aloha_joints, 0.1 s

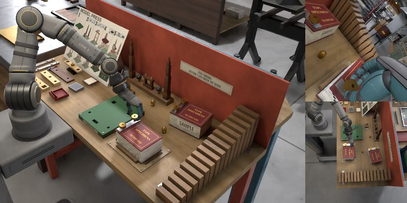R joints -48 32 -80 126 -2 25 59, 375 -237 991, 0 -3 -100, 13 -99 3, 19, tips 13 24 104, 18 56 105, 3 55 104. Torso joints 594. Base. Camera -235 -948 1765, 56 57 -60, 72 -69 3
[-0.832, 0.562, -1.399, 2.205, -0.030, 0.436, 1.036, 0.24, 0.013, 0.024, 0.104, 0.018, 0.056, 0.105, 0.003, 0.055, 0.104, 0.594, 0.000, 0.000, 0.000]

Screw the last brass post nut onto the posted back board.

[-0.840, 0.558, -1.408, 2.204, -0.032, 0.442, 1.035, 0.06, 0.015, 0.036, 0.100, 0.018, 0.047, 0.102, 0.003, 0.053, 0.104, 0.594, 0.000, 0.000, 0.000]
